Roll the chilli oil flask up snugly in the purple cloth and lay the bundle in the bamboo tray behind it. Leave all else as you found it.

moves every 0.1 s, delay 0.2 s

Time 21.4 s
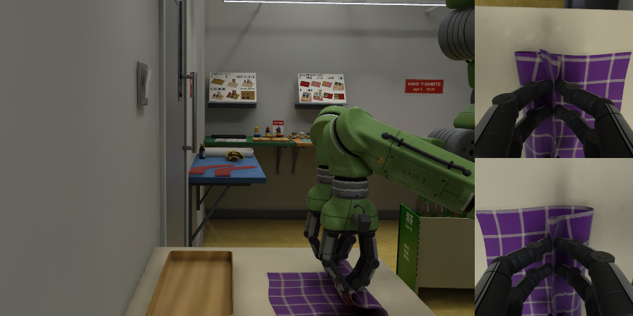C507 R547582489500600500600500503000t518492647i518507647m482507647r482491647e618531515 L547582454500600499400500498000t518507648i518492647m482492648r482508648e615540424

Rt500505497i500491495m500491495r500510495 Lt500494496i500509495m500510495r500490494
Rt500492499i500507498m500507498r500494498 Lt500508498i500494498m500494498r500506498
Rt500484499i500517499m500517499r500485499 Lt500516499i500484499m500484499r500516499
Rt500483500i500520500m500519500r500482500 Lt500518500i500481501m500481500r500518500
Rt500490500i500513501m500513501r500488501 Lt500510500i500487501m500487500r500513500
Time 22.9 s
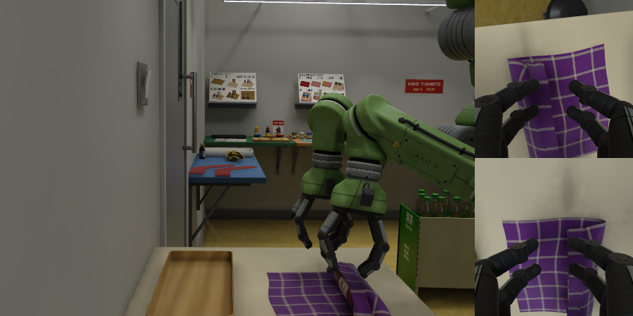C507 R541575496492600500600508503035t518474646i518525646m482526647r482475647e619530516 L548575456481597483403485519034t518525646i518475646m482474647r482525646e619538424

R480496528500500510500 L507499508481520518500
R484497523500500509500 L507498508481520518500
R488498518500500507500 L507499508482520517500
R494498510 L508499507482520517500
L507499507481520518500
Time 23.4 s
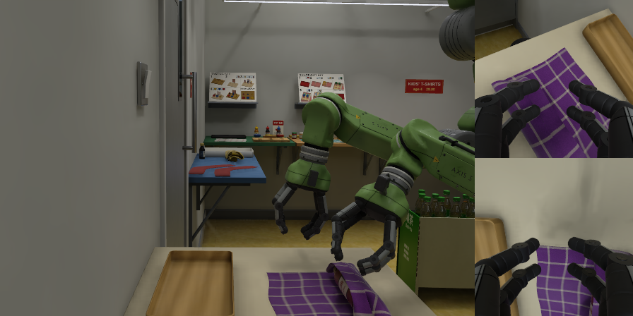C507 R531574510476597499597524503034t518475647i518525646m482525647r482475647e620532517 L551573460442574467426469560034t518525646i518475646m482475647r482525646e627541418

L507499507481520518500
L507500506481520518500
L506500506481521518500
L506500506481520518500
L506501505482520517500
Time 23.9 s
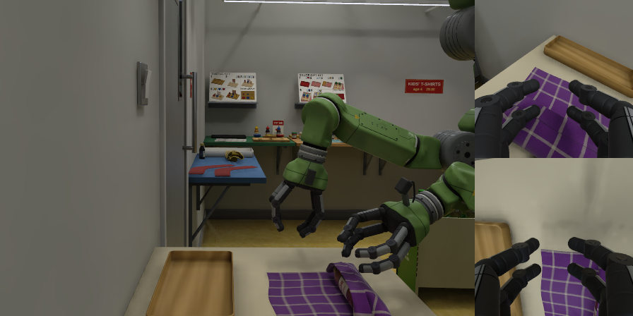C507 R530573511474597499597526503034t518475647i518525646m482525647r482475647e620533517 L553572464412539474464478590034t518525646i518475646m482475647r482525646e630543408

L505505504484518515500
L504511503489513511500
L502516502494507506500
L501511501497503503500
hold
